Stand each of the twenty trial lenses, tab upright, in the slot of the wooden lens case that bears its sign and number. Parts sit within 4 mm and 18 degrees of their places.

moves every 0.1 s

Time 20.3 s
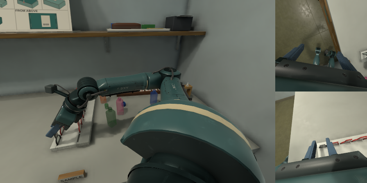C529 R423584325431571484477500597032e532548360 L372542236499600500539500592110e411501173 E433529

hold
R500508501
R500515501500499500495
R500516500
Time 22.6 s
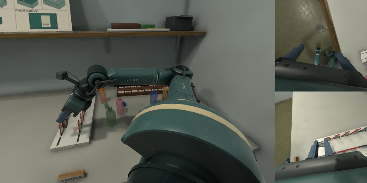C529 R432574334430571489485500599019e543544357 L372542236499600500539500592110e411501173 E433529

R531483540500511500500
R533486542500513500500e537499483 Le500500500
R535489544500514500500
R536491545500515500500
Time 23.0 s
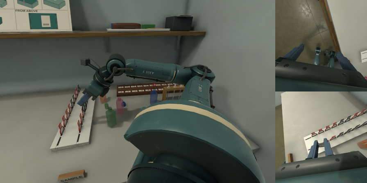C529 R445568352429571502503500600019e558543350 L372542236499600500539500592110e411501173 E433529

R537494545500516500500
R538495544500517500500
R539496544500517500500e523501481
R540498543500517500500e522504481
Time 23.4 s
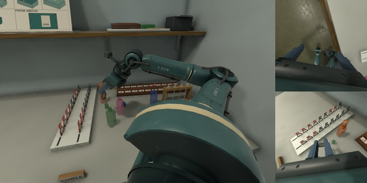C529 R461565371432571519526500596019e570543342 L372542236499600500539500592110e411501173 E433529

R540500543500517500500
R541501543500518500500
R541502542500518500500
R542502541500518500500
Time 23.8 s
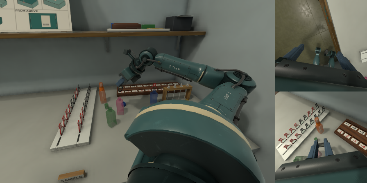C529 R479565389438570535550500587019e577543334 L372542236499600500539500592110e411501173 E433529

R543503541500518500500e509500489
R543504541500518500500e508503491
R544505540500517500500
R543505540500516500500
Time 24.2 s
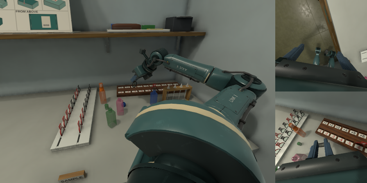C529 R494567404448570548568500573019e581543330 L372543236499600500539500592110e411501173 E433529

R544505540500516499500
R543504540500516499500e499499501
R543503540500516500500e497502504
R542504540500516500500
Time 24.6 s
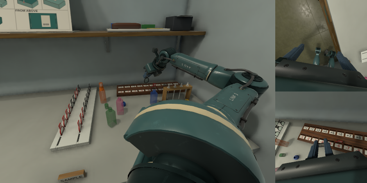C529 R513568421461571559583500556019e580542331 L372543236499600500539500592110e411501173 E433529

R543506540500515500500
R541509540500514500500
R540511539500513500500
R536514536501512500500e488505514
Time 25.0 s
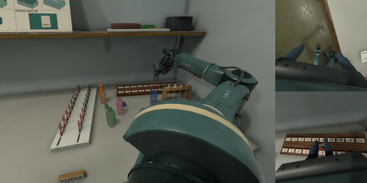C529 R531571439474571565593501537019e576542336 L372543236499600500539500592110e411501173 E433529

R534516534501512500500
R529517530500511500500
R525518525500509499500
R518516519501507499500
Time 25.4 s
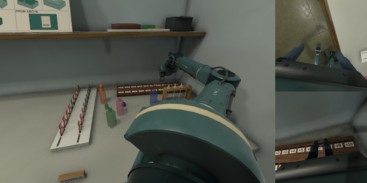C529 R546579453486571569598500520019e570544342 L372543236499600500539500592110e411501173 E433529

R512514514501506500500
R506510507500503500500
R502506502
hold
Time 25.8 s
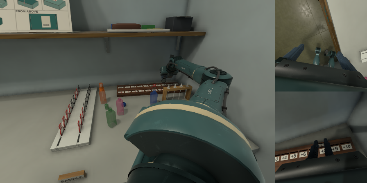C529 R549584457489571570599500515019e567544344 L372543236499600500539500592110e411501173 E433529

hold
hold
hold
R500502500500501500500
R499504500
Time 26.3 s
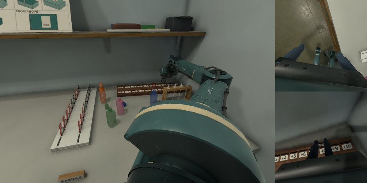C529 R549585457490570570599500514019e567544344 L372543236499600500539500592110e411501173 E433529

R499505500500501500500
R499505500
R500506500
R500506500
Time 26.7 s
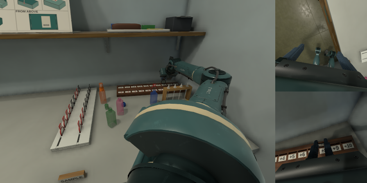C529 R549587457491570570599500513019e567544344 L372543236499600500539500592110e411501173 E433529

R500505500
R500505500
R500505500
R500505500
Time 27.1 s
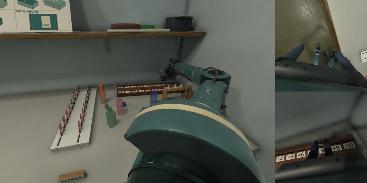C529 R549589457490570570599500513019e567544344 L372543236499600500539500592110e411501173 E433529

hold
R500501500
hold
hold
R500500500500500500509
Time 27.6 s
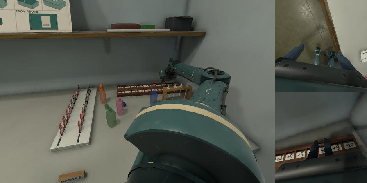C529 R549590457490570570599500513021e567545344 L372543236499600500539500592110e411501173 E433529

hold
hold
hold
hold
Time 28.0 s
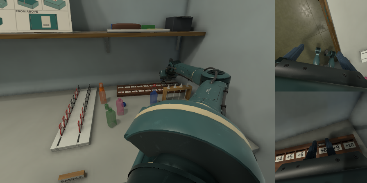C529 R549590457490570570599500513028e567545344 L372543236499600500539500592110e411501173 E433529

hold
hold
hold
hold
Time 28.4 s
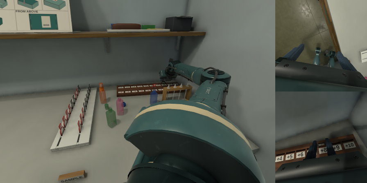C529 R549590457490570570599500513028e567545344 L372543236499600500539500592110e411501173 E433529

R500489500500500500504
R499478499e502500498
R493474492500497500500
R485475486500494499500
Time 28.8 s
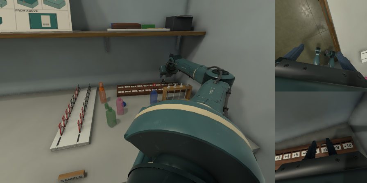C529 R547581455489570570599500516032e568544343 L372543236499600500539500592110e411501173 E433529

R478478479499491499500
R471482473499489499500
R466485467499487499500
R462487464499486499500e513500487
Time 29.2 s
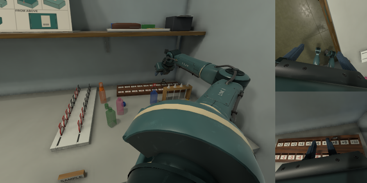C529 R534573443479572566595498532032e574541338 L372542236499600500539500592110e411501173 E433529

R460490462499484498500e511501488
R458492460499483498500e509500490
R457494459498482499500e507500492
R457495458498482499500e505500494
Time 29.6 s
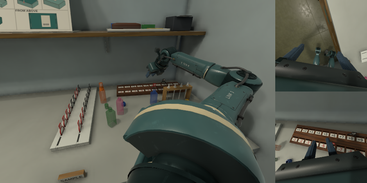C529 R519570428467573560586497551032e579541333 L372542236499600500539500592110e411501173 E433529

R457498458499481498500e504502495
R457499458499481498500e501503499
R457499458498481499500
R457500458498480499500
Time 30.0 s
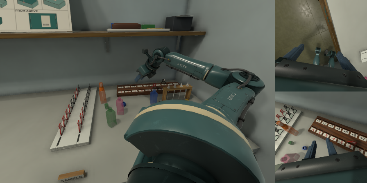C529 R499569408453575546566496575032e579542332 L372542236499600500539500592110e411501173 E433529

R458502457498480498500
R458502457498481498500e494502508
R459502457499481498500e492504510
R459502457499481498500e487503514
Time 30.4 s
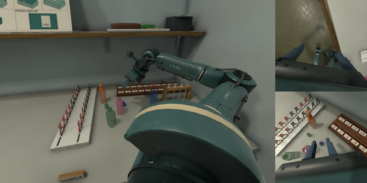C529 R484570392445577532546496589032e577542335 L372543236499600500539500592110e411501173 E433529

R460503457498481498500
R460504457498481499500
R461506457499482499500
R461507457499483498500
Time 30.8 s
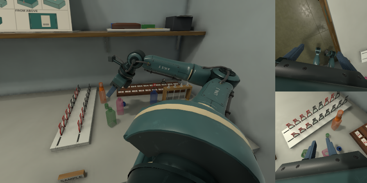C529 R465572371441580513517497598032e570542342 L372542236499600500539500592110e411501173 E433529

R462509457499483498500
R462510458499483499500
R464512459499485499500
R465513462499486499500
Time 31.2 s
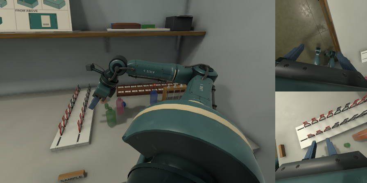C529 R449577353442581498494498600032e558542350 L372542236499600500539500592110e411501173 E433529

R468513466499487499500
R473513471499489499500
R480513478499492499500
R486512486499494499500
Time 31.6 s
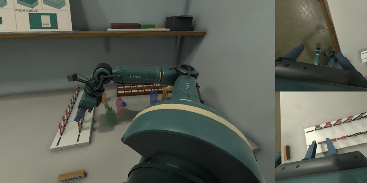C529 R439583342444582488479500598032e545544356 L372542236499600500539500592110e411501173 E433529

R492508494500496500500
R497505498
hold
hold
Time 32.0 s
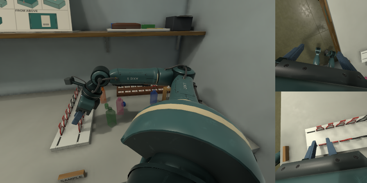C529 R437584341444582487477500597032e543545357 L372542236499600500539500592110e411501173 E433529

hold
R500508500
R500515500500500500495
R500515501
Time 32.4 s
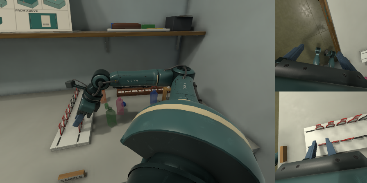C529 R438588341444582487477500597027e543545357 L372542236499600500539500592110e411501173 E433529

R500510501
R500506500
hold
hold
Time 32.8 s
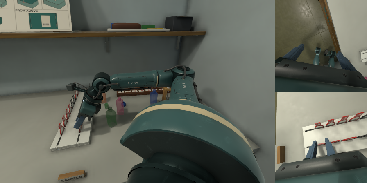C529 R438591341444582487477500597027e543545357 L372542236499600500539500592110e411501173 E433529

R500500500500500500489
hold
hold
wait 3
R500496500
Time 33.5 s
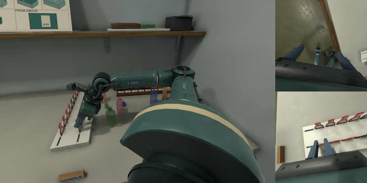C529 R438591341444582487477500597019e543545357 L372542236499600500539500592110e411501173 E433529

R500491500
R500485500
R502480501500501500500
R510475506500503500500
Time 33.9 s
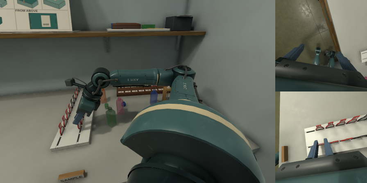C529 R438585341444582487477500597019e543545357 L372542236499600500539500592110e411501173 E433529

R520472511500506500500
R529471518500510500500
R534472523499512500500e532498486
R538474528499514500500e533501483
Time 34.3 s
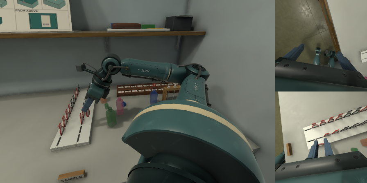C529 R447574347443582493488499599019e554543352 L372542236499600500539500592110e411501173 E433529

R540476531500515500500e532502481
R542480533500516500500e531501479
R543483534500517500500e528502479
R544487536500518499500
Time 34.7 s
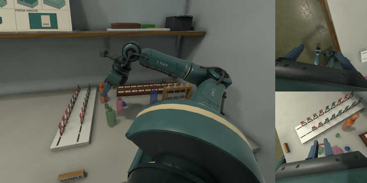C529 R466564362443582508513500599019e568544344 L372542236499600500539500592110e411501173 E433529

R544491536500518499500
R545495537500519500500
R545498537500519500500e520502479
R545502537500519500500e518503480
